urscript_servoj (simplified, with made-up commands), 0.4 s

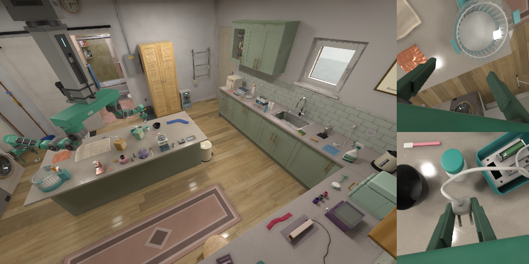R joints 79 26 28 22 122 126 114, 40 -717 953, -31 37 -88, 83 56 -6, 31. L joints 14 42 34 33 127 138 113, 623 394 1216, 0 0 -100, 0 100 0, 104. Torso joints 521. Base. Camera -1308 943 2287, 22 -75 -63, -97 -25 -4
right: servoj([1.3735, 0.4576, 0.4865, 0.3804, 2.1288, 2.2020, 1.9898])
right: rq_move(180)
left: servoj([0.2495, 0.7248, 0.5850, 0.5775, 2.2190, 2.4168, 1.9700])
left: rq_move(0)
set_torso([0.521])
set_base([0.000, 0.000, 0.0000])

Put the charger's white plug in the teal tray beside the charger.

right: servoj([1.1724, 0.1481, 0.7575, 0.4429, 1.9104, 2.1326, 1.5794])
right: rq_move(205)
set_base([0.000, 0.000, -0.0001])
